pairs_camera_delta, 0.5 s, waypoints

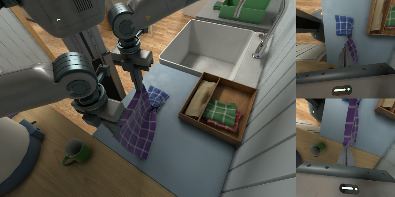R -109 106 493, 12 58 81, 92 23 -30, 2. L -36 -49 592, 11 59 80, 92 25 -30, 2. Base. Camera 669, -11 -58 -81

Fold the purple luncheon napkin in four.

R: position x=-24 y=-23 z=-9 rotation rx=+1.4 ry=+6.9 rz=+9.7 grip=+3 | L: position x=+18 y=-15 z=-20 rotation rx=+1.6 ry=+6.8 rz=+9.2 grip=+3 | base forward=+0 left=+0 turn_left=+0.0
